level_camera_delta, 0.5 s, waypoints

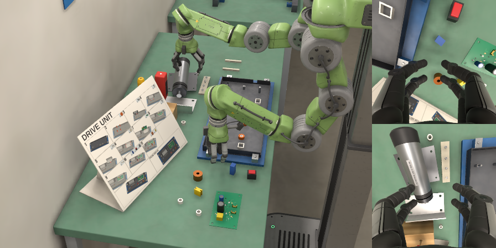R -5 1109 1855, 7 99 11, 96 -4 -26, 76, tips 18 -46 147, 18 46 147, -18 46 146, -18 -46 147. L 88 1163 1335, -1 100 1, 15 1 -99, 27, tips 18 22 146, 18 -21 146, -18 -22 146, -18 22 146. Base. Camera 1246, -1 61 79, 100 2 0

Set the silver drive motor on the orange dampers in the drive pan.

R471520555508481498501t500500500i500500500m500500500r500500500 L500500500500500500501t500500500i500500500m500500500r500500500 B500500500
